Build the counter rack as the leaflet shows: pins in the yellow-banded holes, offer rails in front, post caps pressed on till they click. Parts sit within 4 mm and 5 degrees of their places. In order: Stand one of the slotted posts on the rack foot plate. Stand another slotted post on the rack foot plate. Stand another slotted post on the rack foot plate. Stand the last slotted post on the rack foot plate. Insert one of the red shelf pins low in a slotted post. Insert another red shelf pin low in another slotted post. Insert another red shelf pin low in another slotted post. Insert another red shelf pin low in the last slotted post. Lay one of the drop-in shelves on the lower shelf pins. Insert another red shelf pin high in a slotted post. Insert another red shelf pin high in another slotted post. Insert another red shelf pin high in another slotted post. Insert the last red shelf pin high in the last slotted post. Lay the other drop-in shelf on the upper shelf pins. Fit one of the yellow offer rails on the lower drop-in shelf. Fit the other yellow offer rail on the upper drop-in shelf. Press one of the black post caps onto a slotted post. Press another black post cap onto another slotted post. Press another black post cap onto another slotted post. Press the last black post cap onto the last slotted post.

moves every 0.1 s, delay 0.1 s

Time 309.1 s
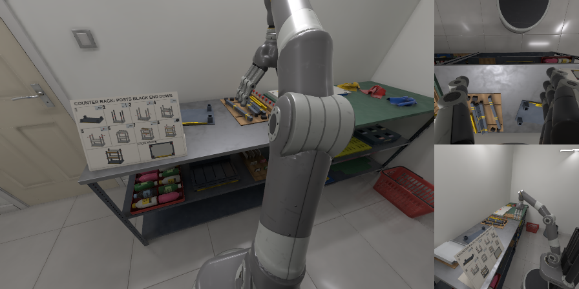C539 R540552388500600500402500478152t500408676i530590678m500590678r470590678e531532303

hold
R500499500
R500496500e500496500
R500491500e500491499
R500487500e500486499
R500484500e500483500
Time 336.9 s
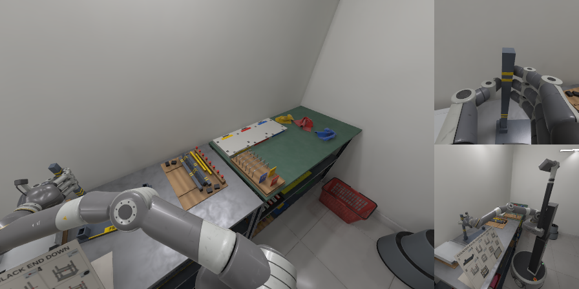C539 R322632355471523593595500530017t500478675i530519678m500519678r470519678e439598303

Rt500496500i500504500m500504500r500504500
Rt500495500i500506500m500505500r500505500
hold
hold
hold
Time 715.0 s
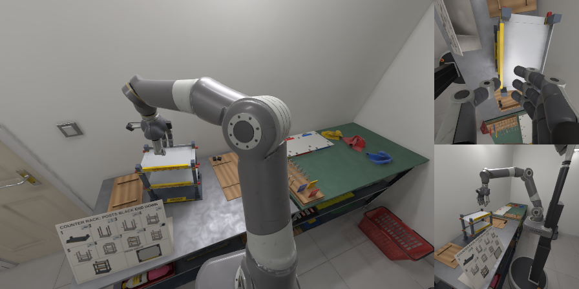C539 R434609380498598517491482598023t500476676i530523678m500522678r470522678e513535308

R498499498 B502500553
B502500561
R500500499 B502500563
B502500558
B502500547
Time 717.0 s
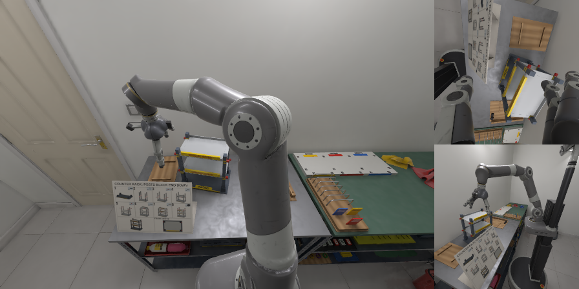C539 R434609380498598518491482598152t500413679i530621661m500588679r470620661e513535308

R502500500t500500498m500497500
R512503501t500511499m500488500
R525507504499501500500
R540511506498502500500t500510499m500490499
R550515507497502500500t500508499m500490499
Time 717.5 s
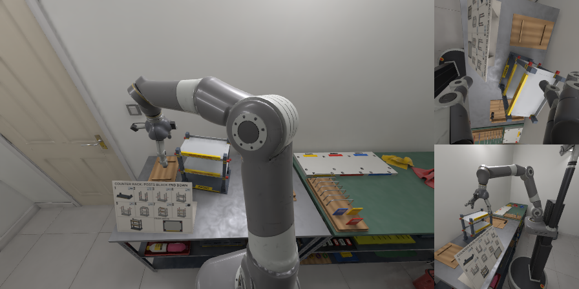C539 R439611381498598517491483598139t500417676i530621660m500580679r470624657e516533306

R555516506498503500500t500507500m500489500
R556516505498503500500t500507500m500488500
R556517504498503501500t500507500m500488500
R557518504499504501500t500507500m500488500
R557517502499505502500t500508500m500488500
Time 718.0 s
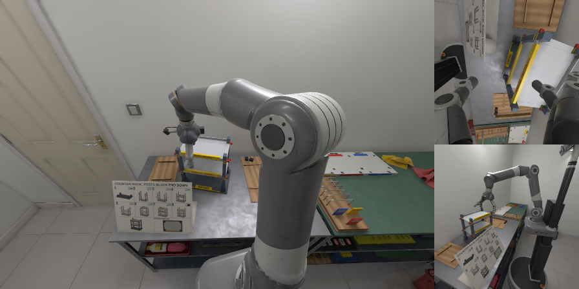C539 R468620384498599513496487599112t500428676i530621660m500563678r470624657e524529296

R557517500500505502500t500508500m500488500
R558518498500505503500t500509500m500488500
R558519498500505504500t500509500m500488500
R557520498501505504500t500510500m500488500
R555522498501505503500t500510500m500488500
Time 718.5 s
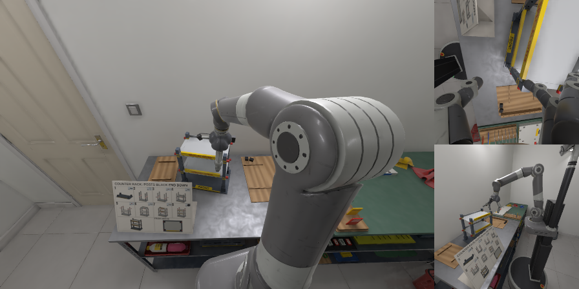C539 R500630384493599513506487599083t500439676i530621660m500545678r470624657e527526285

R554525499500505503500t500509500m500488500
R552528501500503503500t500511500m500495500
R550532503500502503500t500511500m500495500e522505516
R548535505500502502500t500512500m500496500
R546538506499501502500t500512500
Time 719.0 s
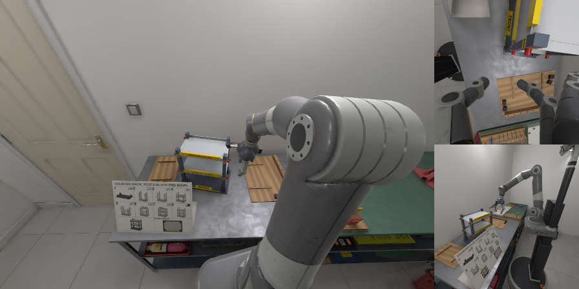C539 R529645384488598515514487598056t500453676i530621660m500532678r470624657e535527288

R543540507499499502500t500512500
R542540506499499502500t500502499i500503497m500496499
R543540504498500502500t500506498i500501499m500490497r500496503
R544540501498500503500t500502500i500503497m500499500r500500499
R545539501499500503500t500507499i500502498m500495499r500498502
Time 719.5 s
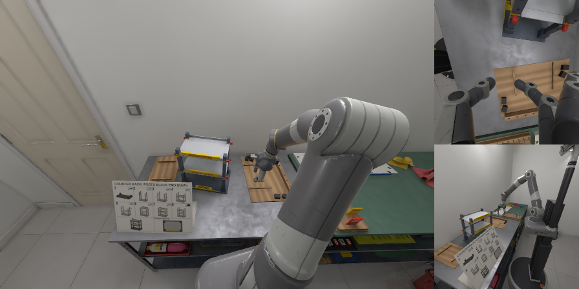C539 R553666387483598511514491599037t500464676i530621661m500525677r470624658e553536304

R546537499499500503500t500502501i500504496m500506502r500503498
R546537498498501504500t500502500i500505496m500505501
R545538497498501504500i500503497
R545539497498501504500i500505496
R542538497498501503500e537536509
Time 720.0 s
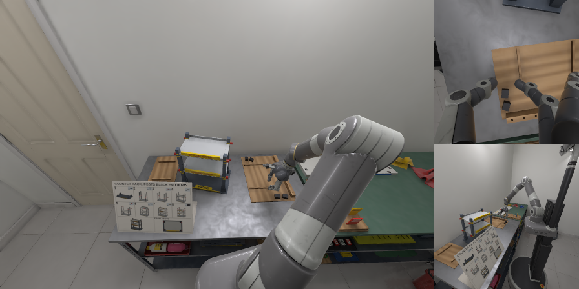C539 R579688386475596507515496599036t500469676i530622659m500528678r470625657e575552314

R538537497499501503500e533536507
R527531498499500502500e523529507
R516523499
R506512500
R501503499
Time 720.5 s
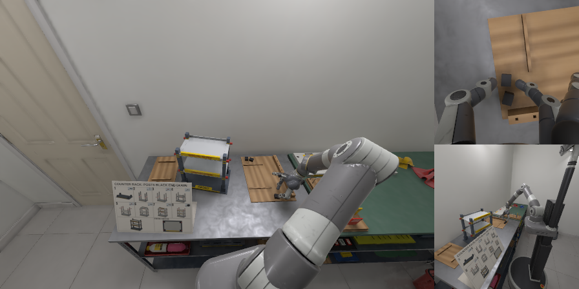C539 R596706385469595504515500599036t500469676i530625657m500529678r470625657e590570318

hold
R500499500500501500500
hold
R499501500
R498508500
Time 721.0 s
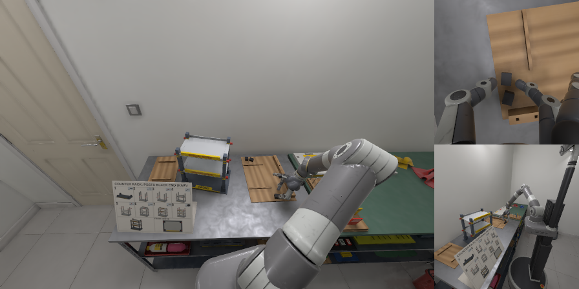C539 R596707385470595505516500599036t500469676i530625657m500529678r470625657e590570318

R497515500501501500500
R498516501
R499514500
R500512500
R500511500
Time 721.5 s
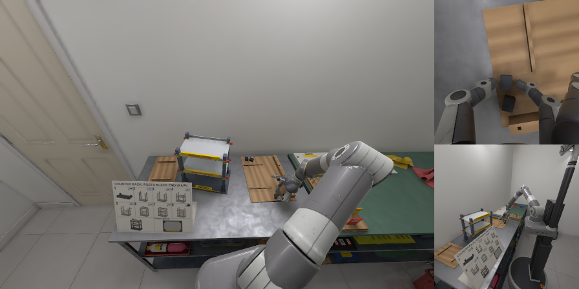C539 R595714385469595506517500599036t500469676i530625657m500529678r470625657e592574320

R500506500
hold
hold
Rt500504500m500496500
Rm500495500
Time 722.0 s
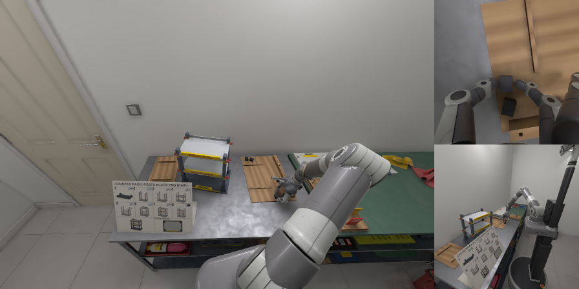C539 R595717385470595506517499599036t500469676i530625657m500529678r470625657e593576321

Rt500504500
Rt500504500m500495500
Rt500504500m500495500
Rt500501500m500495500
R500501500t500499500m500499500
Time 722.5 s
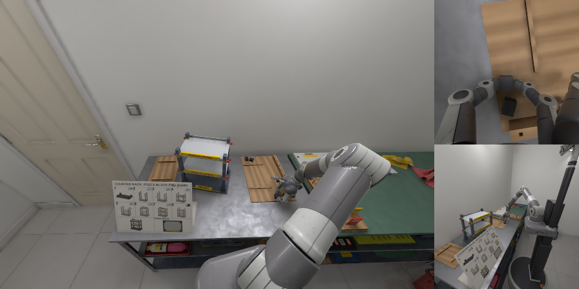C539 R595716385470595506517499599025t500473676i530625657m500522678r470625657e593576321

Rt500504499i500498502m500494498r500499501
Rt500510497i500494505m500487495r500495504
Rt500514496i500493506m500482493r500491508
Ri500493506
Ri500492506r500492506
Ri500492506r500492506
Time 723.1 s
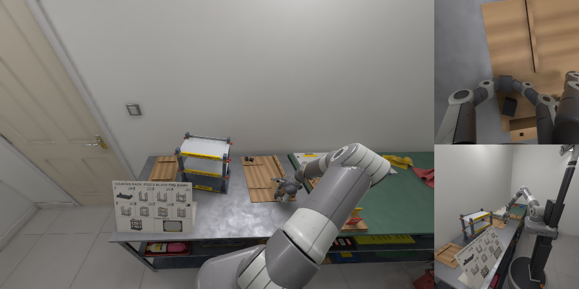C539 R595717385470595506517500599022t500474676i530618663m500519677r470617664e593576321

Ri500492506r500492506
Ri500492505r500492505
Rr500496503
R500499501
R500493501i500496502r500498501
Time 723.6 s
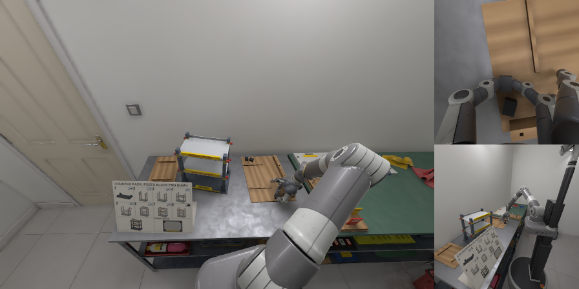C539 R595717385470595506517500599022t500474676i530605671m500519677r470607671e593576321

R500487501i500495503r500500499
R500490500
Rt500513496i500496502
hold
R500500500
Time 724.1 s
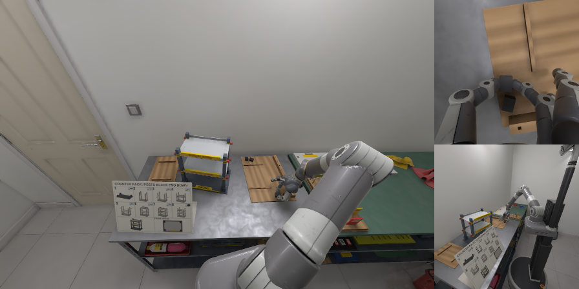C539 R595713385470595506517499599021t500475676i530599675m500520677r470602674e592573320

Ri500498501
hold
hold
R499500499
hold
R500499500
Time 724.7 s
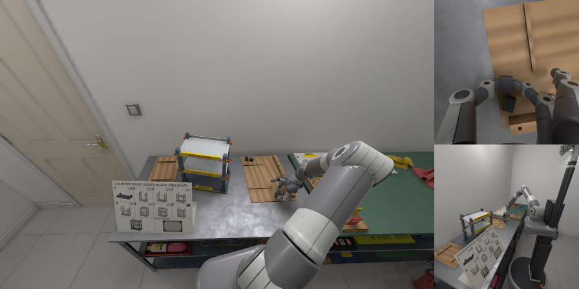C539 R595713384470595506517499599021t500475676i530597676m500520677r470602674e592573320

R500499501
hold
R497494501499502500500
R493483503499505500500
R486474506498510499500
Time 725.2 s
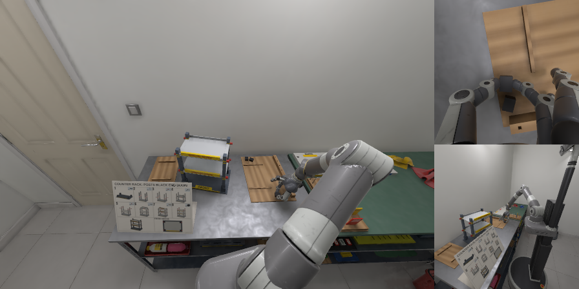C539 R594711385470595506519500598021t500475676i530597676m500520677r470602674e591572320

R477471509496516498500
R471473512495519497500
R469475513496521498500
R469475513496522498500
R468473512496521498500
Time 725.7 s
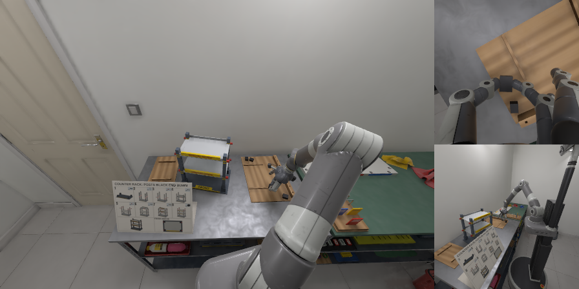C539 R581696391476597509551505586021t500475676i530597676m500520677r470602674e576558321

R466470512497521499500
R465468512498522500500
R464465510498522500500
R462461509498521501500
R461459507499520502500
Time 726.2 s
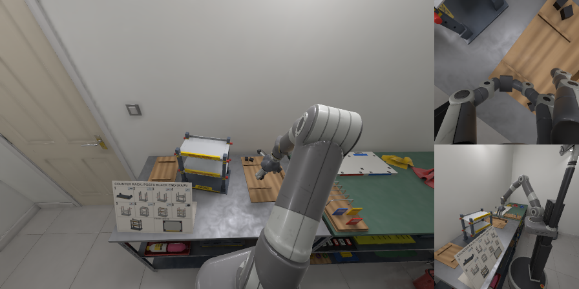C539 R562678397482597513582508557021t500475676i530597676m500520677r470602674e555545320

R461457505498519502500
R461456503497519503500
R461456501497518504500
R461456498497516504500
R461456496497515504500
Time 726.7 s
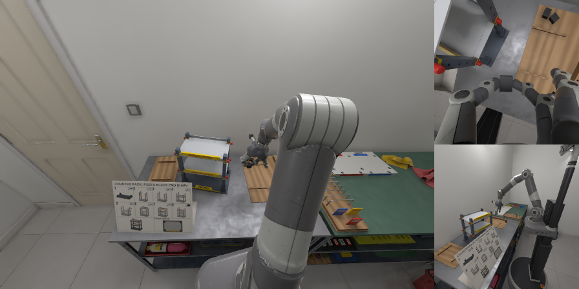C539 R540654399482597516596514523021t500475676i530597676m500520677r470602674e538534308

R460457495497515504500
R459457493497516504500
R460459491497515504500
R461463489497514505500
R467474490498512504500
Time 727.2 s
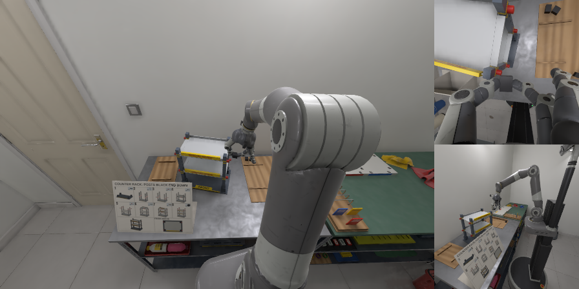C539 R518631395480597517597521493021t500475676i530597676m500520677r470602674e529528293

R476490493499508503500
R486500496499504502500
R495501500499502501500
R499500501
hold
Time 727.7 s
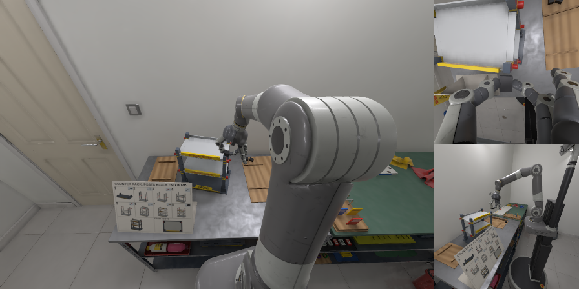C539 R509626393479596518595524481021t500475676i530597676m500520677r470602674e526527287

hold
hold
R501500500
R502501500
hold
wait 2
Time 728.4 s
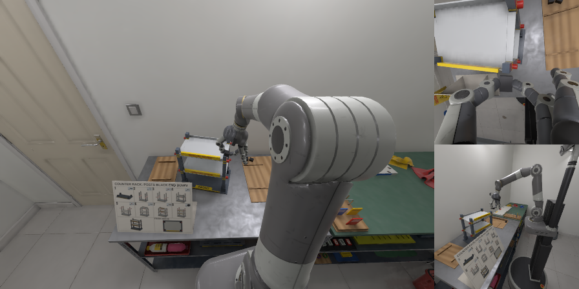C539 R509627393478596517595525481021t500475676i530597676m500520677r470602674e527527288

R500503508
R501506516500500499500
R501508519
R501508517
R501508509
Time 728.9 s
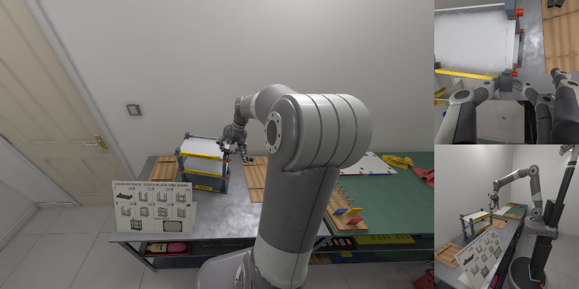C539 R510630399479596517595524481021t500475676i530597676m500520677r470602674e527528293

R500508502
R500507499
R499505499
R498503499
R496501498
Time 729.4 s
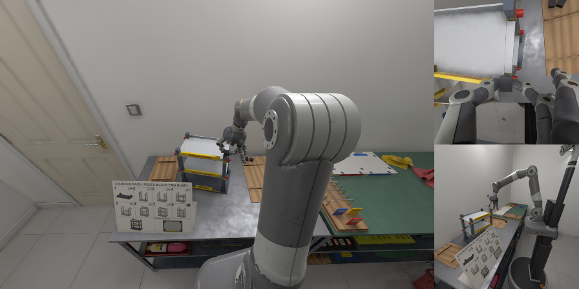C539 R509633400479596517595524481021t500475676i530597676m500520677r470602674e527529297

R495500496
R494500495500500499500
R494500496502501495500
R495501498505502491500
R496501498506501488500
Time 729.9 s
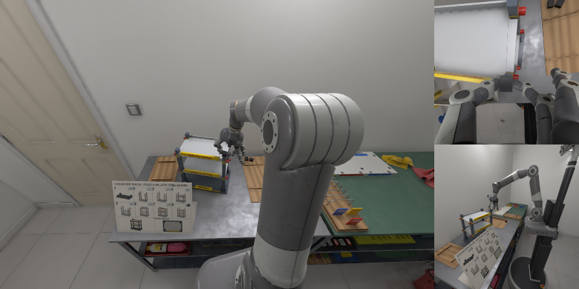C539 R507634399484597520596519481021t500475676i530597676m500520677r470602674e526529295

R496502497506501487500
R497503498507501487500
R498503499506501488500
R500503501504500493500
R503504503
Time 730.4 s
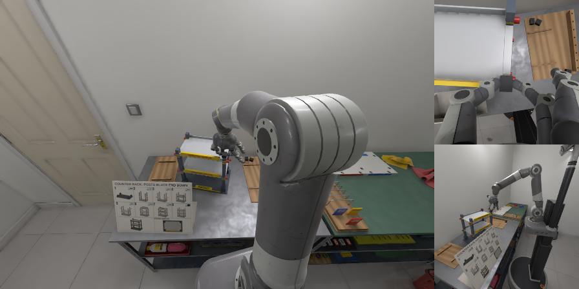C539 R506635398506595531598500481021t500476676i530597676m500520677r470602674e522527290

R505505502
R505505500
hold
hold
hold
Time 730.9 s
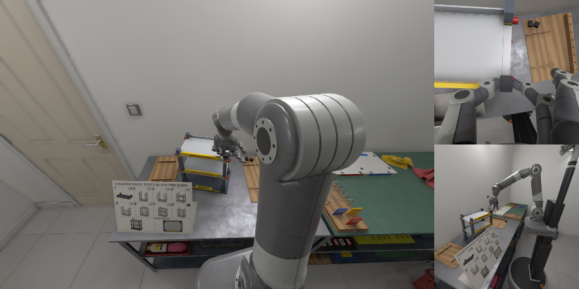C539 R507636399507595532598500481021t500476676i530597676m500520677r470602674e522527291

R501502500
R500500500500500500500
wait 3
Rt500508497m500490497r500504498
Rt500501500m500498500r500501500
Rt500499500m500501500
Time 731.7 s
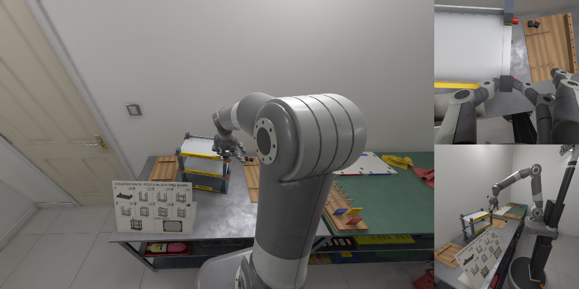C539 R507636399506595532598500481021t500476676i530597676m500520678r470602674e522527290

Rt500497500m500502500
Rt500496500m500503500
Rt500494500i500505497m500506500r500505497
Ri500515491m500506500r500509495
Ri500520487r500513491
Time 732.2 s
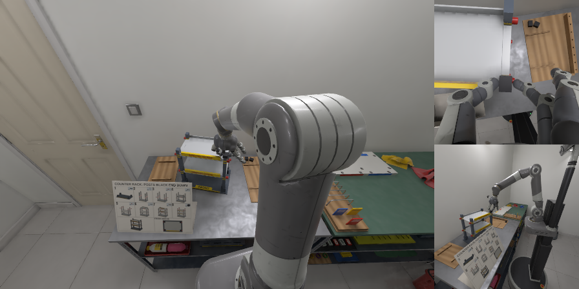C539 R507636399507595532598500481030t500471676i530598675m500524678r470601675e522527290

Rt500499500r500516488
Ri500513490m500501500r500512491
Ri500509493r500510492
hold
R500498500i500503497r500505496
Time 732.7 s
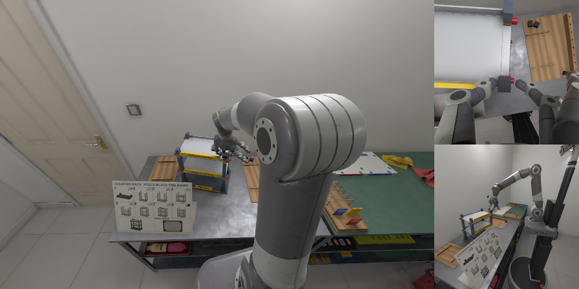C539 R507636399507595532598500481037t500468676i530621660m500529678r470615665e522527290

R500492500i500501499r500505496
R500487500r500505496
R500486500r500505496
R500488500r500505496
R500493500499500500500r500505495
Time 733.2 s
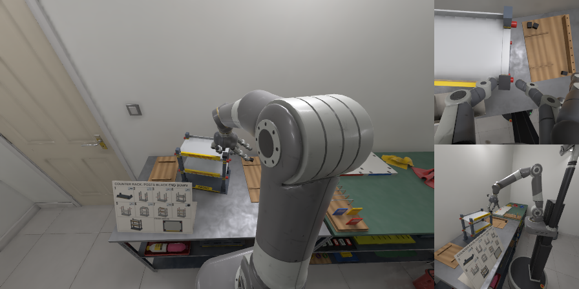C539 R507632399507595532598500481037t500468676i530624657m500529678r470620661e522527288

hold
hold
hold
R512497498500503502500t500501500
R525495496500507505500
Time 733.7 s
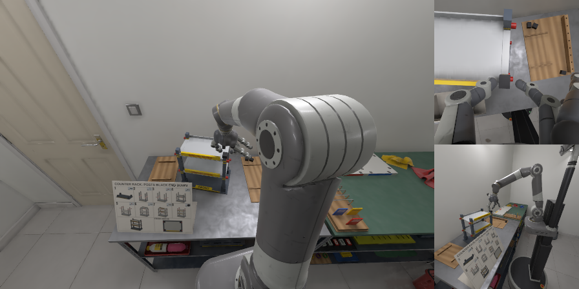C539 R507630399507595531598499481037t500468676i530624657m500529678r470624657e522527288

R540502493499511508500
R552511490498514511500
R556518490498516512500
R556523490498517512500
R554529490499517511500
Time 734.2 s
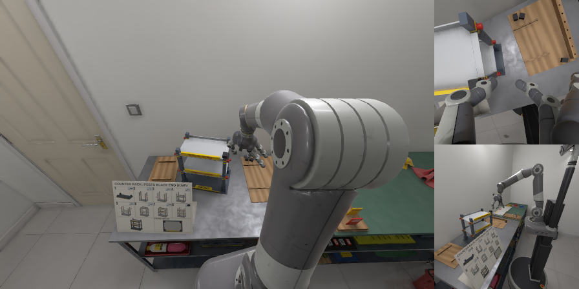C539 R530634394498596528590514460037t500469676i530624657m500529678r470625657e527526285

R551533490500518509500
R546539489500519508500
R541543490500519507500
R536547492500520506500
R533550493500520505500
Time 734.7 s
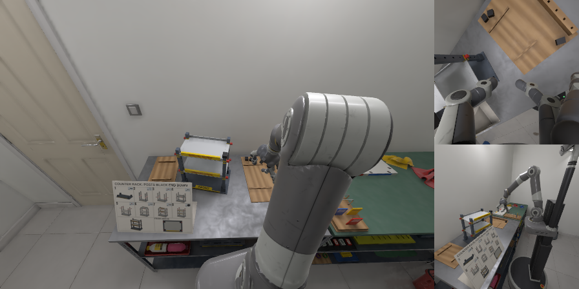C539 R556653389490595530567529432036t500469676i530624657m500529678r470625657e533529295

R532551494500520503500
R532551495499520501500
R534549498497520498500
R536546502494520496500
R535540506492518495500
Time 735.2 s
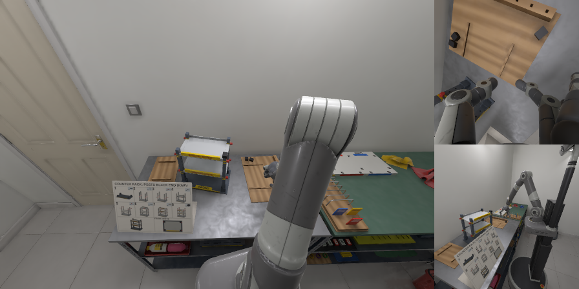C539 R575681386497595530535529411036t500469676i530624657m500529678r470625657e543538314

R535534508490516493500
R536529509488516491500e475538549
R535524509488517490500e470542547
R532518505489519490500
R528512501491521490500
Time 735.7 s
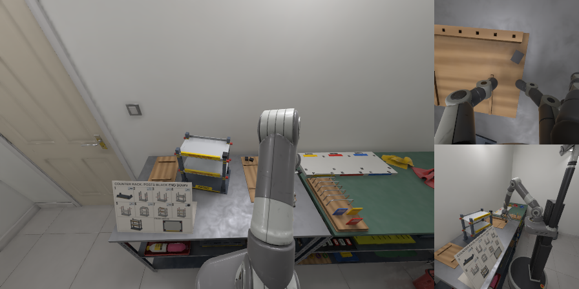C539 R596700388515599509505508400036t500469676i530624657m500529678r470625657e536557339

R521506495495522490500
R515502492497521491500
R509506492498516494500
R505512495499510496500
R503510498500505498500
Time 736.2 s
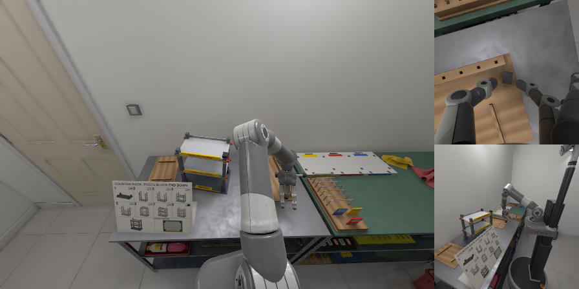C539 R607704385528596491468500405036t500469676i530624657m500529678r470625657e524574352

R500503500500501499500
hold
hold
R499509500499500500500
R498517500
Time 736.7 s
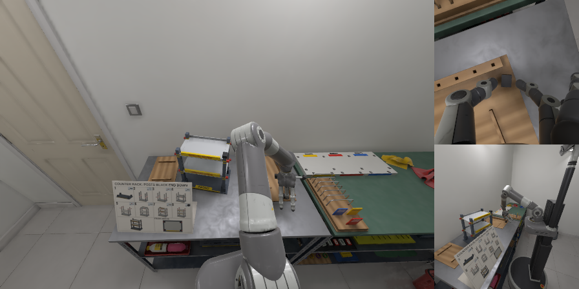C539 R608707384529595489464501407036t500469676i530624657m500529678r470625657e522577354

R498518500
R499514500
R500512499
R500511500
R500507500
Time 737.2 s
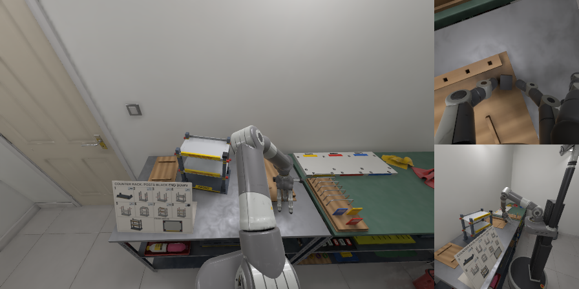C539 R607715384529595488464500407036t500469676i530624657m500529678r470625657e523583356

hold
hold
Rt500504500m500496500
Rt500505500m500495500
Rm500495500
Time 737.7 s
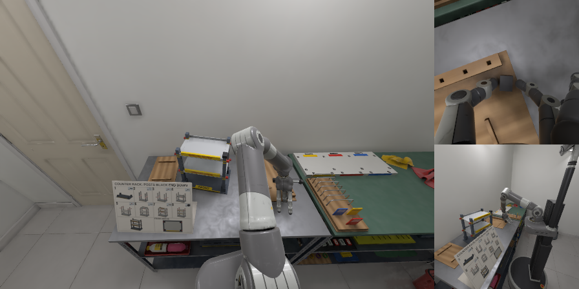C539 R607717384529595489464500407035t500469676i530624657m500528678r470625657e523584357

Rt500505500m500495500
Rt500505500m500495500
Rt500505500m500495500
Rt500502499m500497499
Rt500506497i500496504m500490496r500496503
Rt500511496i500493506m500483493r500493506
